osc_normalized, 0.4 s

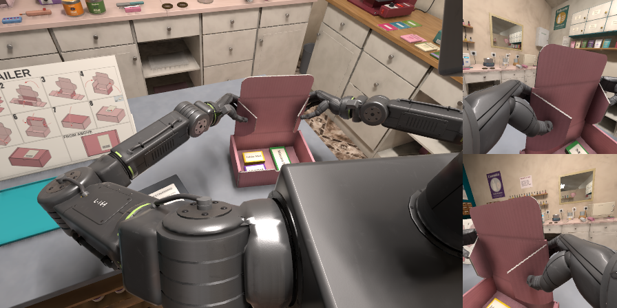R 571 -104 181, 6 79 -61, 97 11 23, 30, tips 13 16 104, 18 59 105, 4 59 105, -10 54 102, -23 55 92. L 567 72 183, 8 -79 -61, -97 9 -23, 29, tips 12 -17 105, 17 -58 105, 3 -58 105, -10 -53 102, -23 -55 92. Base. Camera -29 213 685, 65 -12 -75, -13 -99 5

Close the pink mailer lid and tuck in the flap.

[-0.017, -0.162, 0.024, -0.077, 0.019, -0.004, 0.33, 0.000, 0.000, 0.000, 0.000, 0.000, 0.000, 0.000, 0.000, 0.000, 0.000, -0.014, 0.000, -0.001, -0.011, 0.000, -0.025, 0.160, 0.019, 0.070, 0.017, 0.012, 0.38, 0.000, 0.000, 0.000, 0.000, 0.000, 0.000, 0.000, 0.000, 0.000, 0.000, 0.010, 0.000, 0.000, 0.000, 0.000, 0.000, 0.000, 0.000]
